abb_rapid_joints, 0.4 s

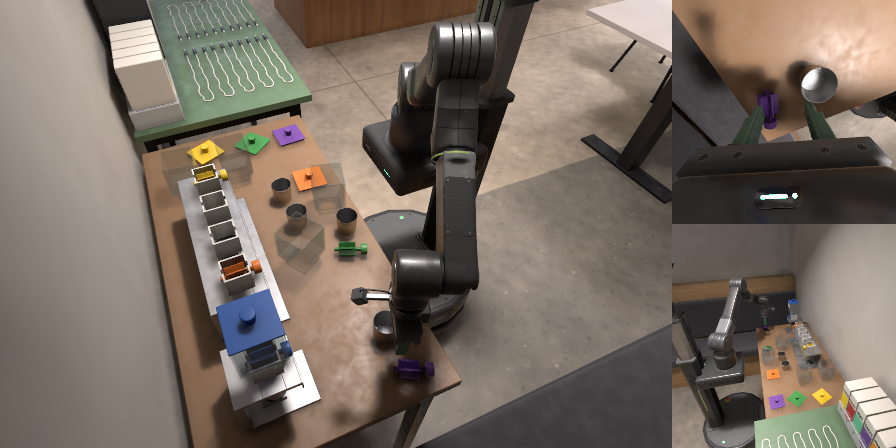R joints -64 59 61 -1 60 86, 395 539 112, 1 -1 -100, -36 -93 1, 54. Torso joints 475. Base. Camera 652 853 912, -24 -61 -76, -92 39 -1
MoveAbsJ [-64.3,59.0,60.9,-0.9,60.2,85.9], vmax, fine, tool0;
g_MoveTo 54.4;
Set_torso [474.8];
Set_base [0.0,0.0,0.0];

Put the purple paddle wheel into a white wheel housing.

MoveAbsJ [-69.9,64.7,55.5,-0.1,60.0,94.6], vmax, fine, tool0;
Set_base [-0.1,0.2,0.0];
